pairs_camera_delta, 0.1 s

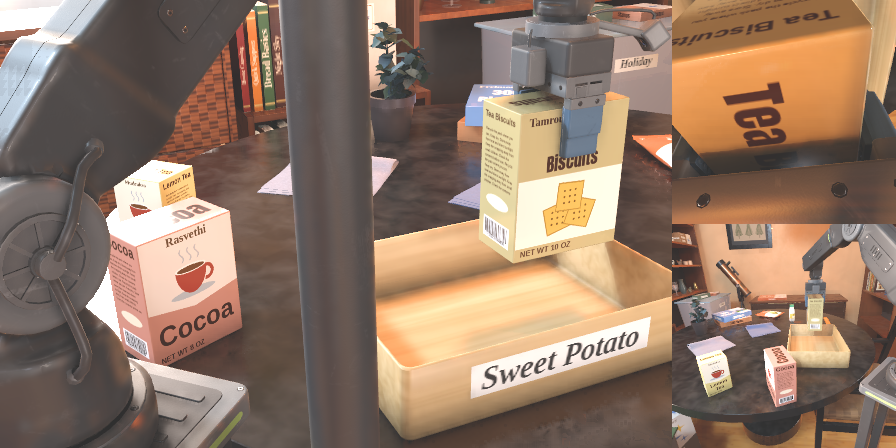R 227 -94 792, 4 92 40, 37 35 -86, 69. Camera 1224, -5 -92 -40

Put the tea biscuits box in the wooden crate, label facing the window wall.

position x=+0 y=+5 z=+2 rotation rx=+0.0 ry=-0.1 rz=+0.0 grip=-6
